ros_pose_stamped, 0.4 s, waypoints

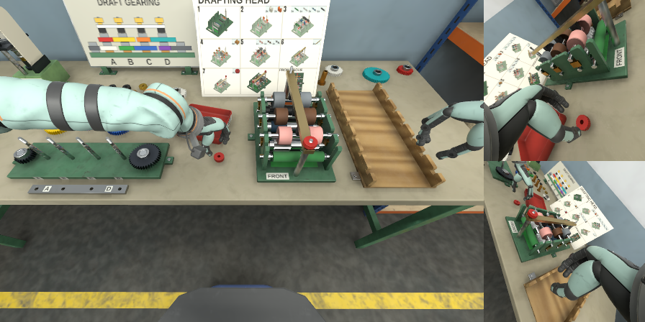R 413 -343 192, 0 0 -100, 91 42 0, 21, tips 13 22 104, 18 56 105, 3 56 105. L 517 66 63, -1 0 -100, -78 62 1, 40, tips 13 -13 104, 18 -66 105, 4 -66 105. Base. Head 0 42. Camera 195 -1 463, 57 0 -83, 0 -100 0
right_pose: {position: {x: 0.4125, y: -0.3427, z: 0.1919}, orientation: {x: -0.538, y: -0.843, z: 0.001, w: 0.001}}
right_gripper: {position: 0.0214}
right_thumb: {thumb_x: 0.0127, thumb_y: 0.0222, thumb_z: 0.1042}
right_index: {index_x: 0.0182, index_y: 0.0562, index_z: 0.1054}
right_middle: {middle_x: 0.0034, middle_y: 0.0564, middle_z: 0.1050}
left_pose: {position: {x: 0.5166, y: 0.0660, z: 0.0629}, orientation: {x: 0.434, y: -0.901, z: -0.002, w: 0.002}}
left_gripper: {position: 0.0396}
left_thumb: {thumb_x: 0.0127, thumb_y: -0.0133, thumb_z: 0.1043}
left_index: {index_x: 0.0180, index_y: -0.0656, index_z: 0.1051}
left_middle: {middle_x: 0.0035, middle_y: -0.0656, middle_z: 0.1050}
base: {forward: 0.0000, left: 0.0000, turn_left: 0.000}
head: {pan: 0.002, tilt: 0.734}

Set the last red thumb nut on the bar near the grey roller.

right_pose: {position: {x: 0.4128, y: -0.3427, z: 0.1919}, orientation: {x: -0.538, y: -0.843, z: 0.001, w: 0.001}}
right_gripper: {position: 0.0216}
right_thumb: {thumb_x: 0.0128, thumb_y: 0.0218, thumb_z: 0.1042}
right_index: {index_x: 0.0181, index_y: 0.0560, index_z: 0.1054}
right_middle: {middle_x: 0.0035, middle_y: 0.0561, middle_z: 0.1050}
left_pose: {position: {x: 0.5185, y: 0.0656, z: 0.0146}, orientation: {x: 0.434, y: -0.901, z: 0.003, w: 0.000}}
left_thumb: {thumb_x: 0.0130, thumb_y: -0.0134, thumb_z: 0.1043}
left_index: {index_x: 0.0176, index_y: -0.0661, index_z: 0.1054}
left_middle: {middle_x: 0.0036, middle_y: -0.0663, middle_z: 0.1047}
base: {forward: 0.0001, left: -0.0001, turn_left: 0.000}
head: {pan: 0.000, tilt: 0.732}
